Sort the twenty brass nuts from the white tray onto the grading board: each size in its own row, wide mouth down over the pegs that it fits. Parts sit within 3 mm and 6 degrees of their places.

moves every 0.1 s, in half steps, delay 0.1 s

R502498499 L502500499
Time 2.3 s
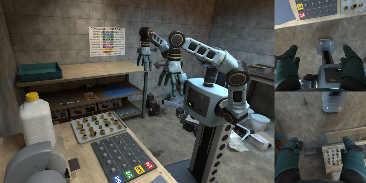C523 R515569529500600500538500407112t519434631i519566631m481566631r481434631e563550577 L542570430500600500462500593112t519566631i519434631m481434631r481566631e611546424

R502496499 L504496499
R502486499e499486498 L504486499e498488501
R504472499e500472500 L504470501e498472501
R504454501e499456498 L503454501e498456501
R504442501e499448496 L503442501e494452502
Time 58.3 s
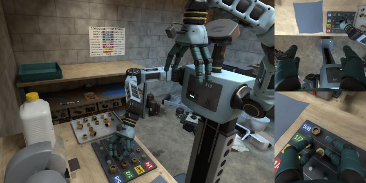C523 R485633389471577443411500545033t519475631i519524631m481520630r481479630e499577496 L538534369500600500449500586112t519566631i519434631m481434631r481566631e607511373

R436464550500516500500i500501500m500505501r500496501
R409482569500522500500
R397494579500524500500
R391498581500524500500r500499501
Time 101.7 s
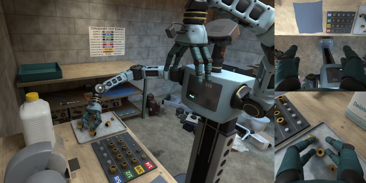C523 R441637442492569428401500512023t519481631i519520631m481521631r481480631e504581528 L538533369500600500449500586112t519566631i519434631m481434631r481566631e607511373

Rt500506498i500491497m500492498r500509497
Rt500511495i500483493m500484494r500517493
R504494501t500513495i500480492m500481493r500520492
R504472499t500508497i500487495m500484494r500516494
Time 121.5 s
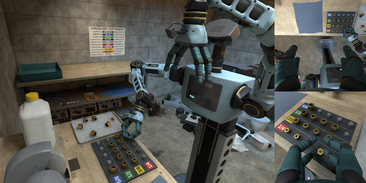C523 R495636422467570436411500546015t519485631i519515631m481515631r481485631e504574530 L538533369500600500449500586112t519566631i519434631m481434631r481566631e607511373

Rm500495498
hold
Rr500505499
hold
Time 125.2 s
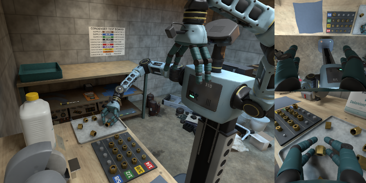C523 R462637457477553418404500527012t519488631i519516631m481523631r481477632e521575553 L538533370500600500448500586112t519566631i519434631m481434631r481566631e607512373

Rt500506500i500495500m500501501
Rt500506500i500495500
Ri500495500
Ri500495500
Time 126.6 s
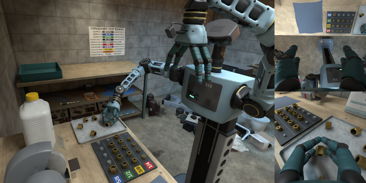C523 R463637457478555419404500527000t519496631i519508631m481523631r481479631e521574553 L538533370500600500449500586112t519566631i519434631m481434631r481566631e607512373

R496484487535500491500e471476474 Le499496498
R493494483544500488500t500503498i500496498e460472458
R493498483551502488500e452466448 Le498504501
R492500482553502488500
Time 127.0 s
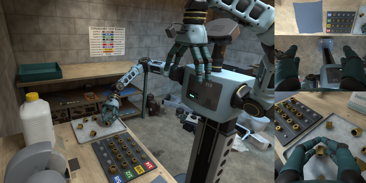C523 R462635455482571432403501526000t519496631i519509631m481523631r481479631e516570548 L538533370500600500448500586112t519566631i519434631m481434631r481566631e607511373

R495500483555502487500
R496502482555500487500
R498504482554500485500
R498506482554500485500
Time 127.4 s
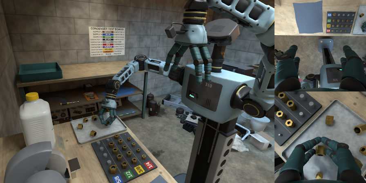C523 R460636452489590458404500527000t519496631i519509631m481523631r481479631e507563534 L538533370500600500449500586112t519566631i519434631m481434631r481566631e607511373

R500508481552500486500t500502499i500496498
R501506483546500487500
R502506487539500490500
R503504491527500493500
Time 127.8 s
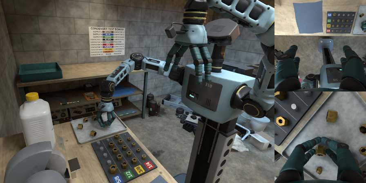C523 R460637451496599483404501527000t519496631i519509631m481523631r481479631e502560521 L538533369500600500449500586112t519566631i519434631m481434631r481566631e607511373

R503502495518500496500
hold
hold
hold
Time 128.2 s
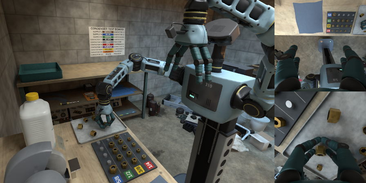C523 R460638450499600497404500527000t519496631i519509631m481523631r481479631e500559513 L538533369500600500449500586112t519566631i519434631m481434631r481566631e608511373

Ri500497499
Rt500500499i500499499m500495499r500505499
R504496501t500490500i500507500m500499499r500501499
Rt500479501i500517501m500503500r500495500
R503494501t500476501i500520501m500505500r500493500
R502486499498500501500t500483500m500505500r500493500
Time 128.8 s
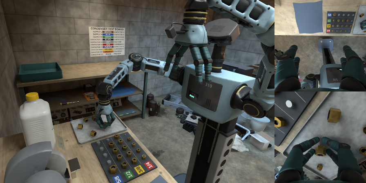C523 R460638450499600497404500527018t519483631i519517631m481524631r481477631e500559513 L538533369500600500448500586112t519566631i519434631m481434631r481566631e608511373

R502470499496502501500r500496500
R502462499489510504500m500502500
R499466503474522510500i500501500e514488550
R499478504462532514500t500501500e519504574
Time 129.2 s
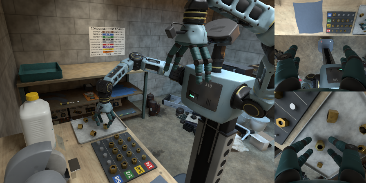C523 R460634449498600493405500530042t519471631i519529631m481528631r481472631e501557517 L538533369500600500449500586112t519566631i519434631m481434631r481566631e608511373

R500488506454538519500i500499500e527520592
R500492506453540523500e531528591
R499494504454542527500e532530580
R503494503458540528500
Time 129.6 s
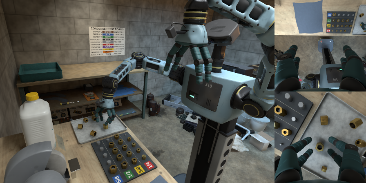C523 R459631450481593470414499551041t519472631i519529631m481528631r481472631e506561533 L538533370500600500448500586112t519566631i519434631m481434631r481566631e607511373

R506496500462536527500e528538556
R506502500469528522500
R504506501476522518500
R504508501485514513500
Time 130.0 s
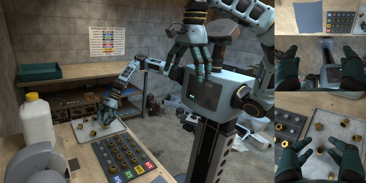C523 R458631450460581457426500568041t519472631i519528631m481528631r481472631e511566541 L538533370500600500448500586112t519566631i519434631m481434631r481566631e607511373

R504506501492508509500
hold
hold
hold
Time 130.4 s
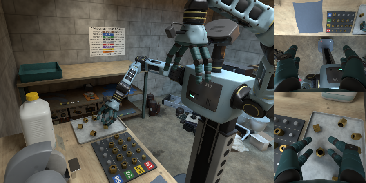C523 R459632450454577455430500571041t519472631i519528631m481528631r481472631e512567543 L538533370500600500449500586112t519566631i519434631m481434631r481566631e607511373

R504518499500498500500t500505500i500494500m500495500r500505500
R504534501
R504532501t500505500m500495500r500505500
Rt500505500i500494500m500495500r500505500
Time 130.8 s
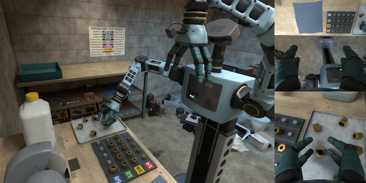C523 R459636450455577455429500571032t519476631i519524631m481524631r481475631e511568542 L538533370500600500449500586112t519566631i519434631m481434631r481566631e607511373

Rt500505500m500495500r500505500
Rt500501500i500498499m500499500r500501500
Rt500507498i500488496m500489497r500511497
R502494499t500512496i500480492m500480493r500519493
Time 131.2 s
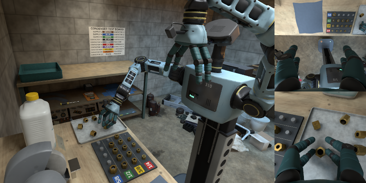C523 R459637450455577455429500571024t519480631i519520631m481521631r481479631e511569542 L538533370500600500449500586112t519566631i519434631m481434631r481566631e607511373

R502472499t500515494i500477490m500476490r500523490
R504448492500498500500t500508497i500486494m500480492r500520492
R511442463500496500500t500491504i500514506m500500501r500500501
R519454429500492500500i500516506r500500501e470474451
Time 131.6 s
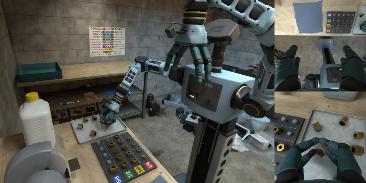C523 R459632449455577454429500570000t519491627i519503625m481519631r481481630e511567542 L538533370500600500448500586112t519566631i519434631m481434631r481566631e607511373

R526472397500488500500e457470423
R530486383500486500500t500497501r500502500
R533496378500484500500i500503501r500503500
R533496378500484500500m500498499
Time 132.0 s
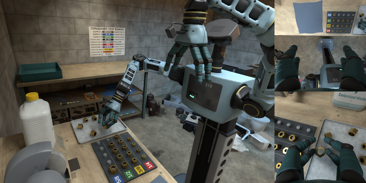C523 R462627435458577452425500566020t519481631i519518631m481520632r481479632e506563532 L538534369500600500448500586112t519566631i519434631m481434631r481566631e607512373

R533496380498484501500r500503499
R533496380498486501500m500497499r500504499
R533498380498486501500m500497499e483498394
R533498378498486501500m500496499r500504499e490498390
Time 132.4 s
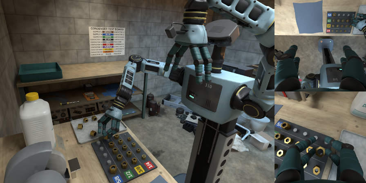C523 R468627411463577448419500558021t519481631i519519631m481521632r481480632e499562510 L538533370500600500449500586112t519566631i519434631m481434631r481566631e607512374

R533500378498484501500
R530502383498486501500
R526512404498488501500m500495498r500504498
R521522426498490501500
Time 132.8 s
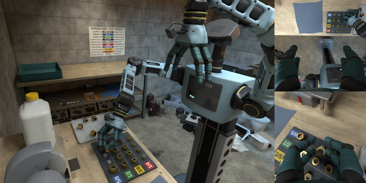C523 R473628390468577445414501551021t519481631i519519631m481520632r481480632e499563491 L538533369500600500448500586112t519566631i519434631m481434631r481566631e607511373

R514520458
Rm500495498r500505498
hold
hold
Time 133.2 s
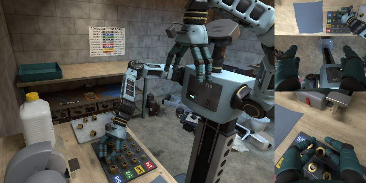C523 R475631382470577444412501548021t519481631i519519631m481520631r481480631e500565486 L538534369500600500449500586112t519566631i519434631m481434631r481566631e607511373

Rm500495499
Rm500494499r500506499
hold
R501500502
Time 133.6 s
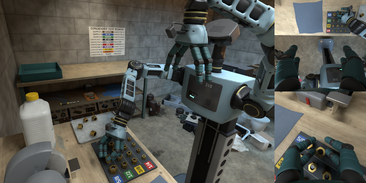C523 R475631382470577443412501548021t519481631i519519631m481520631r481480631e500565486 L538533369500600500448500586112t519566631i519434631m481434631r481566631e607511373

R501500504
hold
Rm500493498
Rr500507498
hold
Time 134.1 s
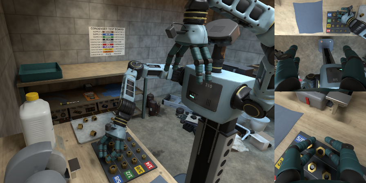C523 R475631383470577443412501548021t519481631i519519631m481520631r481480631e500566487 L538533369500600500448500586112t519566631i519434631m481434631r481566631e607511373

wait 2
R501502502
R501504502501498502500m500492498
R503508501r500508498
R503510501
R503512501500500500500
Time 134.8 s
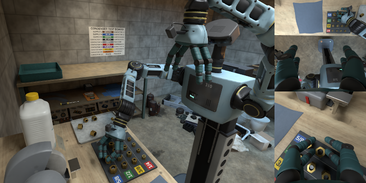C523 R475632383470577443412500547021t519481631i519519631m481519631r481480631e500566486 L538533369500600500449500586112t519566631i519434631m481434631r481566631e607511373

R503512501
R503512501
R503512501
Rr500509497
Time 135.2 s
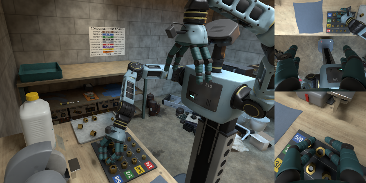C523 R475635383470577443412500547021t519481631i519519631m481519631r481480631e500567486 L538533369500600500449500586112t519566631i519434631m481434631r481566631e607511373

R501504502m500492497
Rm500491497
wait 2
R503500501t500489500i500511500m500503499r500497498
R503498501m500505499r500495498
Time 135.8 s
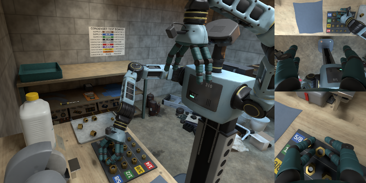C523 R475635383470577444412500547024t519480631i519520631m481520631r481480631e500568486 L538533369500600500448500586112t519566631i519434631m481434631r481566631e607511373

R503496501m500507499r500494499
R501490502m500507500r500493500
R498472507502506499500m500506501r500494501
R492456515505512496500
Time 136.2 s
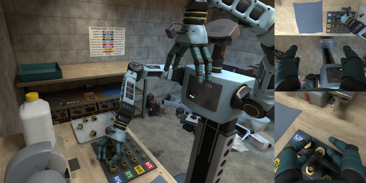C523 R475634383469577444412500548043t519471631i519529631m481527630r481473630e500567486 L538533369500600500449500586112t519566631i519434631m481434631r481566631e607511373

R481458531510528493500m500503501r500497501
R468472546517540488500
R461488556520550485500m500501500e505478490
R459496561521554481500e505482484
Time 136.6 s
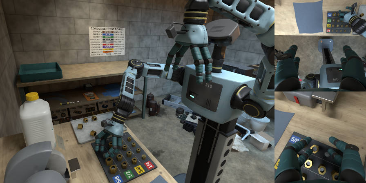C523 R470629390464583457424501565043t519470631i519530631m481529631r481471631e500563487 L538533369500600500448500586112t519566631i519434631m481434631r481566631e607511373

R456500566521558479500
R453502570520560477500
R450502575517564474500
R449502579516566472500
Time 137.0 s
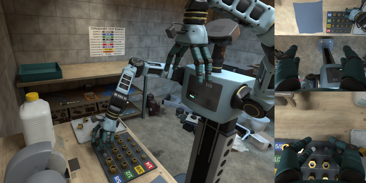C523 R462629402466592479451501587043t519470631i519530631m481529631r481470631e501561485 L538533369500600500448500586112t519566631i519434631m481434631r481566631e608511373

R447504584513568469500
R446504586511568467500
R445504591508572466500
R446504595504574465500
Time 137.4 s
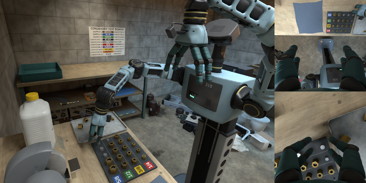C523 R452630417480598497490501600043t519470631i519530631m481529631r481470631e501564485 L538533369500600500449500586112t519566631i519434631m481434631r481566631e608511373

R449504596501574470500
R454506592497570478500
R465512576498556488500
R477518553501540496500
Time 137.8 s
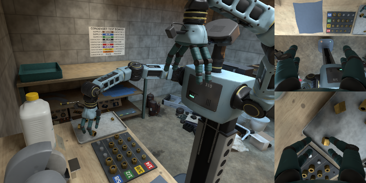C523 R444631432495600501532501595043t519470631i519530631m481529631r481470631e500567487 L538533369500600500449500586112t519566631i519434631m481434631r481566631e608511373

R490516528
R497508511
R501502504501502502500
R503498501
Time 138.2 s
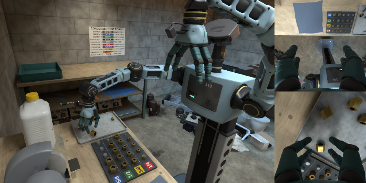C523 R442634436496600502540500592043t519470631i519530631m481529631r481470631e500568487 L538533369500600500448500586112t519566631i519434631m481434631r481566631e608511373

hold
R503502501t500505500i500495500m500495500r500505500
R503526503500502500500
R501548504t500506500i500495500m500495500r500505500
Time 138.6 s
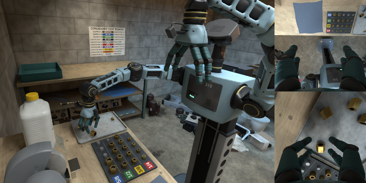C523 R442635436495600502541500591037t519474631i519527631m481527631r481473631e500569487 L538533369500600500449500586112t519566631i519434631m481434631r481566631e608511373

R501544504t500506500i500495500m500495500r500505500
R501524504t500506500i500495500m500495500r500505500
Rt500506500i500495500m500495500r500505500
Rt500506500i500495500m500499500r500505500
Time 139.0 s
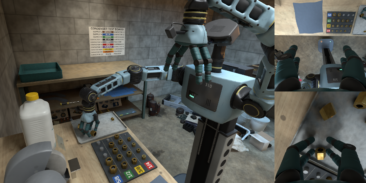C523 R442641436496600503541499591027t519480631i519522631m481523631r481477631e500572486 L538534369500600500449500586112t519566631i519434631m481434631r481566631e608511373

Rt500506500i500495500r500499500
R503498501t500506500i500495500m500501500r500500499
Rt500506500i500495500
Rt500506500i500495500
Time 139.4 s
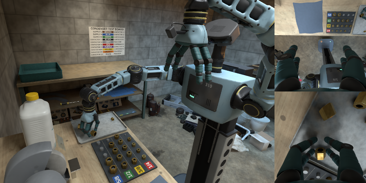C523 R442641436496600502541500591014t519487631i519517631m481523632r481477631e500572487 L538533369500600500448500586112t519566631i519434631m481434631r481566631e608511373

Rt500506500i500495500
Rt500506500i500495500r500499501
Rt500505500i500495500
Ri500495500
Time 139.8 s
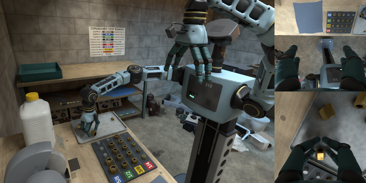C523 R442641436496600502541500591000t519495631i519511631m481524632r481476631e500572487 L538533369500600500449500586112t519566631i519434631m481434631r481566631e608511373

Ri500495500
Ri500494500
Rt500504498i500495497m500493498r500507498
Ri500495497
Rt500506498i500495497m500493498r500507498
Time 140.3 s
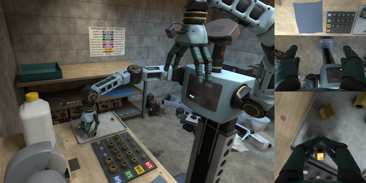C523 R442641436496600502541500591000t519496631i519508631m481522631r481478631e500572487 L538533369500600500449500586112t519566631i519434631m481434631r481566631e608511373

Rt500505498
hold
R503496501
R503484501501500504500t500503498i500495498
R500474500502500508500
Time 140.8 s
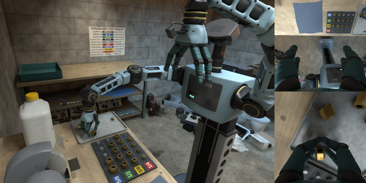C523 R441640436495600503541500591000t519497631i519509631m481522631r481478631e500571487 L538533369500600500449500586112t519566631i519434631m481434631r481566631e608511373

R495474497509500520500
R489482497514500531500
R484488495519500540500i500496498
R484490495521500546500
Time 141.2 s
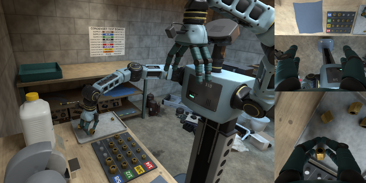C523 R439637436479597510541500591000t519496631i519509631m481522631r481478631e500568488 L538533369500600500448500586112t519566631i519434631m481434631r481566631e608511373

R487492493521498548500
R492494494522496550500t500503499
R503496495520492548500
R511496494520488548500
